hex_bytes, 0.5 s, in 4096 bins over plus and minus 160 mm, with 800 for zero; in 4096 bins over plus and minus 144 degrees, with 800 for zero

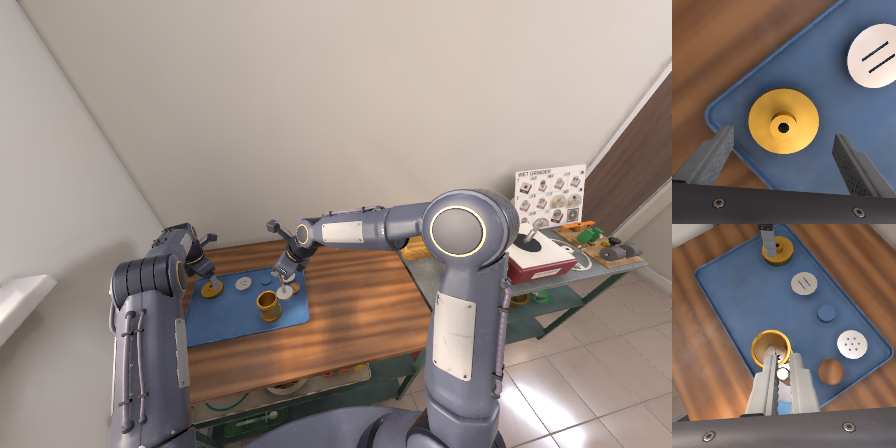R -171 522 419, -56 81 16, 28 0 96, 9. L -471 684 502, 0 100 0, 87 0 -50, 88. Base. Camera 754, 0 64 77, 100 0 0

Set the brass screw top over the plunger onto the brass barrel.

8ED7768C17FC8087FEFFF7FF7FC97A800800800345800800800
